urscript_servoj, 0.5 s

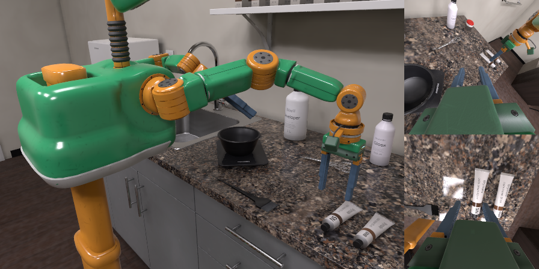R joints 104 13 113 66 67 74 104, 359 -424 81, 0 4 -100, 6 -100 -4, 54. L joints 91 13 -83 116 -127 59 -92, 358 -152 213, 41 -69 -60, -55 -71 44, 34. Torso joints 874. Camera -282 -721 493, 58 72 -37, 77 -64 -4
servoj([1.8117, 0.2243, 1.9784, 1.1437, 1.1630, 1.2980, 1.8225]) # right
rq_move(84) # right
servoj([1.5955, 0.2184, -1.4563, 2.0321, -2.2186, 1.0379, -1.6051]) # left
rq_move(147) # left
set_torso([0.874])

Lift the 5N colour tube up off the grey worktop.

servoj([1.7534, 0.2657, 1.9890, 1.1092, 1.1878, 1.2487, 1.8351]) # right
rq_move(75) # right
servoj([1.5937, 0.2186, -1.4564, 2.0330, -2.2216, 1.0377, -1.6025]) # left
